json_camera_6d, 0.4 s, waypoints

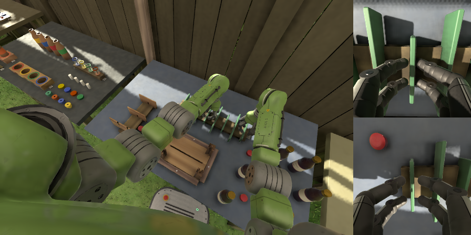R 370 64 795, 0 52 85, -87 -42 26, 18, tips 18 -17 147, 18 17 147, -18 17 146, -18 -17 147. L 185 -20 890, 0 52 85, 86 43 -26, 11, tips 18 13 146, 18 -14 147, -18 -14 147, -18 14 147. Base. Camera 793, 0 -52 -85
{"right": {"position": [0.370, 0.064, 0.795], "rotation": [-0.494, 0.741, -0.455, -0.870, -0.420, 0.259], "gripper": 0.018, "thumb": [0.018, -0.017, 0.147], "index": [0.018, 0.017, 0.147], "middle": [-0.018, 0.017, 0.146], "ring": [-0.018, -0.017, 0.147]}, "left": {"position": [0.185, -0.020, 0.890], "rotation": [0.506, -0.737, 0.449, 0.863, 0.433, -0.261], "gripper": 0.011, "thumb": [0.018, 0.013, 0.146], "index": [0.018, -0.014, 0.147], "middle": [-0.018, -0.014, 0.147], "ring": [-0.018, 0.014, 0.147]}, "base": [0.000, 0.000, 0.000]}

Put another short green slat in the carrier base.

{"right": {"position": [0.370, 0.064, 0.795], "rotation": [-0.493, 0.741, -0.455, -0.870, -0.420, 0.259], "gripper": 0.018, "thumb": [0.018, -0.017, 0.147], "index": [0.018, 0.017, 0.147], "middle": [-0.018, 0.017, 0.147], "ring": [-0.018, -0.017, 0.147]}, "left": {"position": [0.186, -0.018, 0.894], "rotation": [0.506, -0.738, 0.447, 0.863, 0.433, -0.261], "gripper": 0.000, "thumb": [0.018, 0.006, 0.145], "index": [0.018, -0.004, 0.145], "middle": [-0.018, -0.003, 0.145], "ring": [-0.018, 0.003, 0.145]}, "base": [0.000, 0.000, 0.000]}
